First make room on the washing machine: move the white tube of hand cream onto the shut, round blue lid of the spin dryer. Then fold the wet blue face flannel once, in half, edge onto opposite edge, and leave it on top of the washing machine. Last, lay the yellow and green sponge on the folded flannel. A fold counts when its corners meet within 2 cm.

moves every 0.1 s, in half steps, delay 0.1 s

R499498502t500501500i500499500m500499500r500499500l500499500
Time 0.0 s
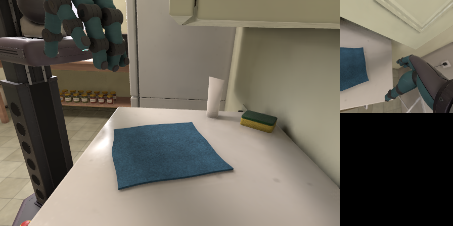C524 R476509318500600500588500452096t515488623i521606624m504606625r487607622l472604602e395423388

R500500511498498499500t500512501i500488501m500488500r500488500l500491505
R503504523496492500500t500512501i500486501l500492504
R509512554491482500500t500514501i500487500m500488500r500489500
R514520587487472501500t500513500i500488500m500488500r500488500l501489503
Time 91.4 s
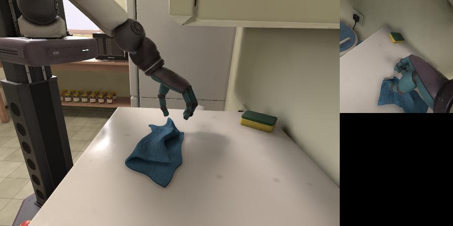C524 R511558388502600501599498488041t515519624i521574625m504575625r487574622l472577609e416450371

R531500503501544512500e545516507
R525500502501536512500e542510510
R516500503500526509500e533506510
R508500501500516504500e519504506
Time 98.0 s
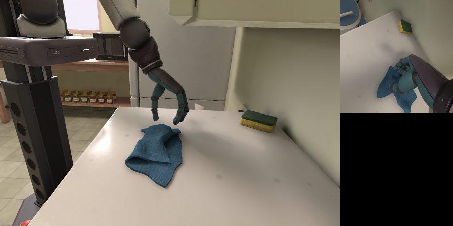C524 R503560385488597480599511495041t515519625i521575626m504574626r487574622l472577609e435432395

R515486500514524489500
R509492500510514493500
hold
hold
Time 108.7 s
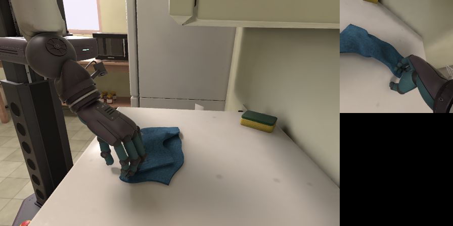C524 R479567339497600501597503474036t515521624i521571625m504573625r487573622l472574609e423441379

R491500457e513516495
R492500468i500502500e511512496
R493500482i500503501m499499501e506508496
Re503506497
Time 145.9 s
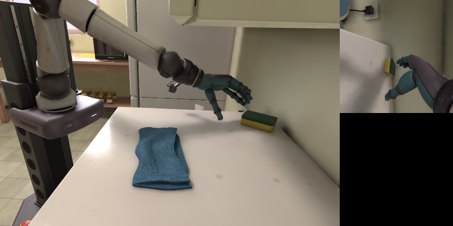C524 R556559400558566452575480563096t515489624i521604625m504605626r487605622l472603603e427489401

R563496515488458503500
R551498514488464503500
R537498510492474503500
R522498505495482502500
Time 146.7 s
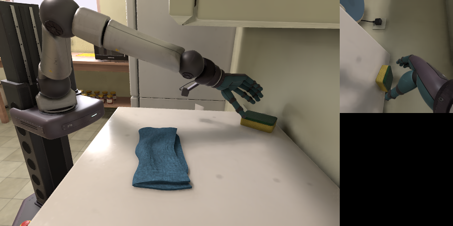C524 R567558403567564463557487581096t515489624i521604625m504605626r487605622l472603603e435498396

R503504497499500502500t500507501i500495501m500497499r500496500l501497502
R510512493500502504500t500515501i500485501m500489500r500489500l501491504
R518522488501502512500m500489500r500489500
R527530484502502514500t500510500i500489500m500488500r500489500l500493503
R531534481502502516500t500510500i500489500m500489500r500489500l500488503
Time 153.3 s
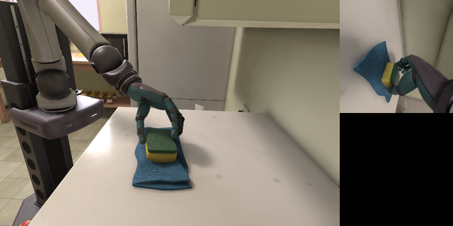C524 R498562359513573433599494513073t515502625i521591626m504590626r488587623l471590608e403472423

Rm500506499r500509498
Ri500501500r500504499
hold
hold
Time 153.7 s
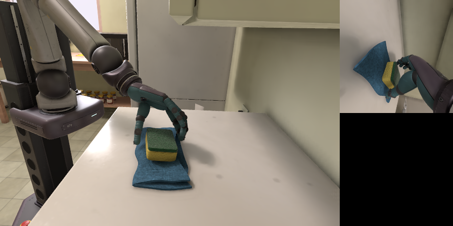C524 R498562359513573433599494513090t515494625i521599626m504600625r487600622l472599605e403472423

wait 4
R498496499
R497490501
R497480501
R498460505
R500434511
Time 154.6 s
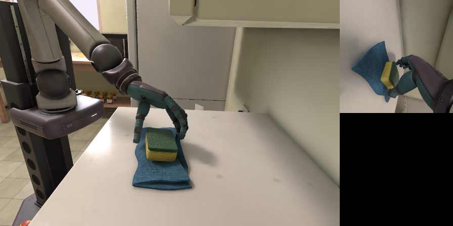C524 R498560359513573433599494513090t515494625i521599626m504600625r487600622l472599605e402471425

R498414523
R496406542
R496412553
R494422557
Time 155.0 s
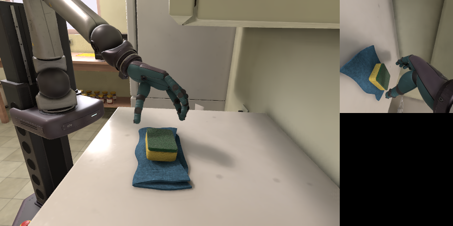C524 R498546364513573433599494514090t515494625i521599626m504600625r487600622l472599605e400469438

R494436548
R493454534
R495472522
R498486510
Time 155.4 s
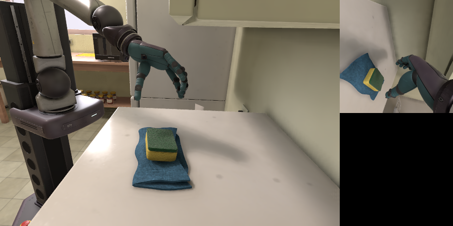C524 R498538371513573433599494513090t515494625i521599626m504600625r487600622l472599605e395468445

hold
hold
hold
hold
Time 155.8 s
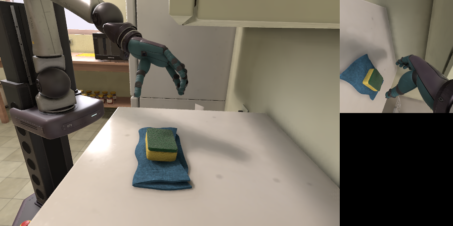C524 R498537371513573433599494513090t515494625i521599626m504600625r487600622l472599605e395468445

hold
hold
hold
hold
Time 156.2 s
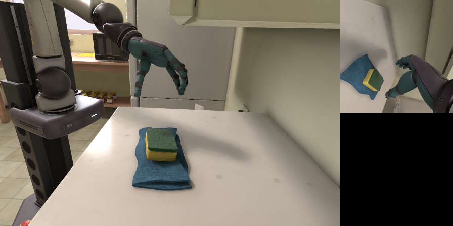C524 R498537371513573433599494513090t515494625i521599626m504600625r487600622l472599605e395468445

R497498501
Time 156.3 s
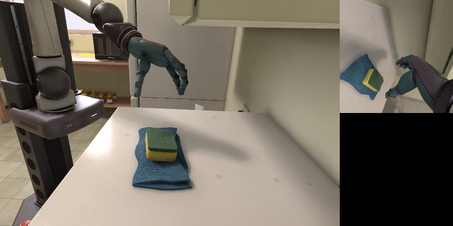C524 R498537371513573433599494513090t515494625i521599626m504600625r487600622l472599605e395468445

done
